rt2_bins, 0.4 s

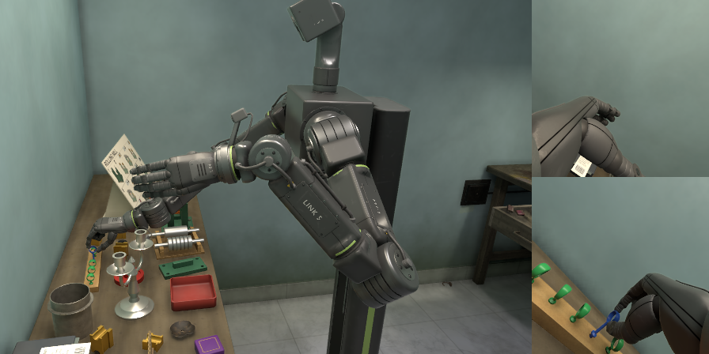R 672 -43 68, 54 -5 -84, 84 15 53, 7, tips 13 25 104, 13 52 105, 6 36 57, -8 35 51, -18 34 46. L 421 361 443, 63 -71 -31, -75 -67 1, 81, tips 13 10 103, 18 -89 104, 3 -89 105, -11 -90 102, -24 -88 86. Base. Camera 319 1100 689, -11 -94 -33, -99 10 5

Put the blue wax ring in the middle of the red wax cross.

0 113 100 163 135 123 120 255 128 128 128 128 128 128 128 128 128 128 128 128 128 128 128 128 128 128 128 128 128 0 128 128 128 128 128 128 128 128 128 128 128 128 128 128 128 128 128 128
